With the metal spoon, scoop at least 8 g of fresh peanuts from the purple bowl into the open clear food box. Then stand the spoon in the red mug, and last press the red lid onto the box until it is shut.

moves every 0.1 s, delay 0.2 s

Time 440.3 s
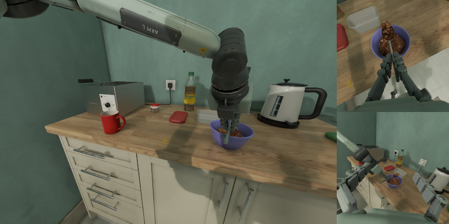C520 R576489283461507592592506539116e638558207 L550540334540577550583493444008e444469304 E517520

L515499530498483500500e535501501
L516499533498483500500e537504501
L516499535498483501500
L516499536498482501500
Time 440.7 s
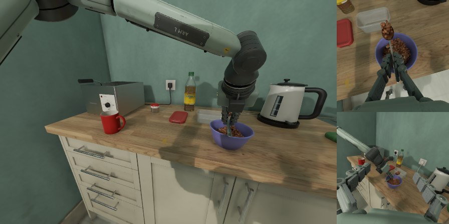C520 R576489283461507592592506539116e638558207 L555540345527579555593492465008e457469304 E517520

L516498536499483500500
L514499534497485499500
L512499531495486498500
L509499526493490496500
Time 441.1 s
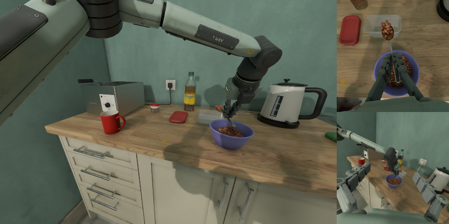C520 R576489283461507592592506538116e638558207 L562540361511582557599493491008e474475307 E517520

L506500520490493495500
L502500515487496493500
L500500512486498491500
L499500512486498490500
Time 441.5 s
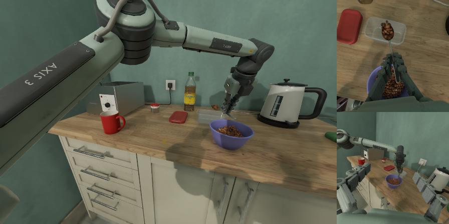C520 R576489283461507592592506539116e638558207 L566540373506588547599489509008e485486311 E517520

L499500510487497490500
L500498509488495490500
L500496507489493489500
L501496506491492488500
